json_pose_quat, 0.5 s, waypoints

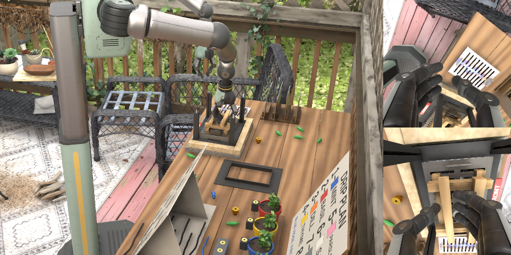R 535 1 116, 4 7 -100, -88 48 0, 22, tips 0 -21 145, 23 19 146, 0 19 147, -23 20 147. L 529 353 193, 1 -1 -100, 100 -3 1, 15, tips 0 17 145, 23 -16 147, 0 -16 147, -23 -16 147. Base. Camera -48 -1870 1113, 20 86 -47, 98 -22 2
{"right": {"position": [0.535, 0.001, 0.116], "rotation": [0.034, -0.511, 0.859, 0.021], "gripper": 0.022, "thumb": [0.000, -0.021, 0.145], "index": [0.023, 0.019, 0.146], "middle": [0.000, 0.019, 0.147], "ring": [-0.023, 0.020, 0.147]}, "left": {"position": [0.529, 0.353, 0.193], "rotation": [0.007, 0.719, 0.695, 0.000], "gripper": 0.015, "thumb": [0.000, 0.017, 0.145], "index": [0.023, -0.016, 0.147], "middle": [0.000, -0.016, 0.147], "ring": [-0.023, -0.016, 0.147]}, "base": [0.000, 0.000, 0.000]}

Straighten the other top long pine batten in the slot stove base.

{"right": {"position": [0.515, 0.019, 0.139], "rotation": [0.018, -0.508, 0.861, 0.012], "gripper": 0.025, "index": [0.023, 0.021, 0.147], "middle": [0.000, 0.021, 0.147]}, "left": {"gripper": 0.016, "thumb": [0.000, 0.018, 0.145], "index": [0.023, -0.017, 0.146], "middle": [0.000, -0.016, 0.146], "ring": [-0.023, -0.016, 0.146]}}
